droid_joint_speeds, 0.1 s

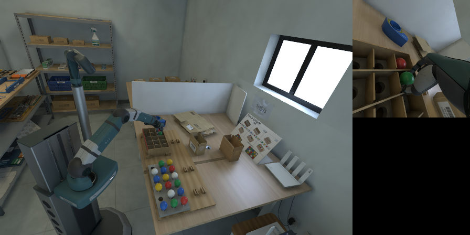R joints -80 52 74 13 -6, 178 718 847, 8 7 -99, 9 99 8, 26, tips 17 19 124, 15 74 125, 6 45 63. Torso joints 559. Base. Camera 692 -426 1761, -27 82 -51, 93 37 10

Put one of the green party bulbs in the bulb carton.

[0.00, -0.02, 0.00, 0.02, 0.00, 0.69, -0.001, -0.025, -0.001, -0.002, 0.023, -0.001, 0.000, 0.000, 0.000, 0.000, 0.000, 0.000, 0.00]
